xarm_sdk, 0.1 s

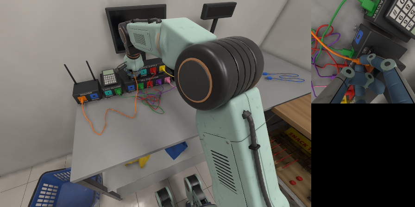R 656 92 118, 39 0 -92, 92 -5 39, 17, tips 0 28 102, 10 -5 143, -10 -4 143. Base. Head -21 47. Camera 90 182 490, 64 -24 -73, -35 -94 0
arm.set_servo_cartesian([655.7, 91.9, 118.3, 157.3, -0.9, 87.2])
arm.set_gripper_position(101)
arm.move_thumb(0.0, 28.0, 102.4)
arm.move_index(9.6, -4.6, 143.4)
arm.move_middle(-9.9, -3.7, 143.4)
base.move(0.0, 0.0, 0.0)
head.move(-20.6, 47.0)

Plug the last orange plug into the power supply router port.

arm.set_servo_cartesian([656.0, 91.9, 118.7, 157.2, -0.9, 87.2])
arm.set_gripper_position(120)
arm.move_thumb(0.0, 27.8, 102.0)
arm.move_index(-12.2, -4.4, 130.6)
arm.move_middle(11.9, -4.0, 131.3)
